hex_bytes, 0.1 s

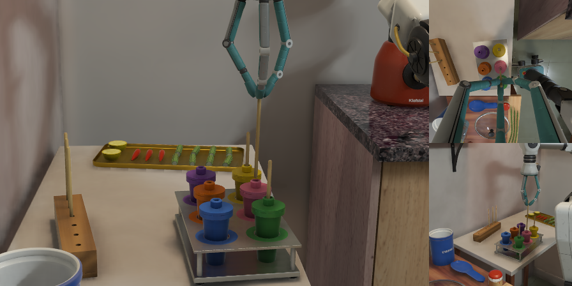R 74 234 1109, 1 100 0, 90 -1 -44, 3, tips 0 -6 199, 8 5 199, -6 4 199. Camera 1301, 0 28 96, 100 -1 0

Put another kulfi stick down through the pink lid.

7FF7FD82480A7FB7FFFFF800800800800800800800800800
